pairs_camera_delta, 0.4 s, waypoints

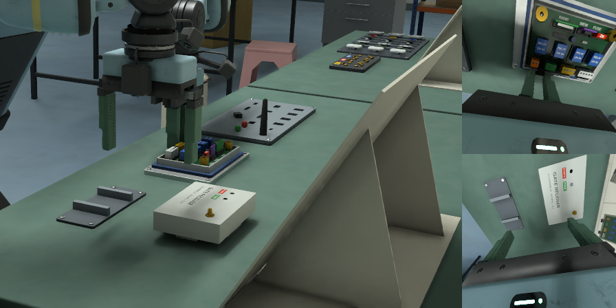R -107 -10 1003, -4 95 30, 92 15 -35, 109. L -94 -24 1340, -5 95 29, -38 25 -89, 17. Base. Camera 412, 5 -95 -30

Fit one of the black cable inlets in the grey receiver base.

R: position x=+0 y=+0 z=+0 | L: position x=-2 y=+0 z=+1 rotation rx=+0.1 ry=-0.5 rz=+0.2 grip=+15 | base forward=+0 left=+0 turn_left=+0.0
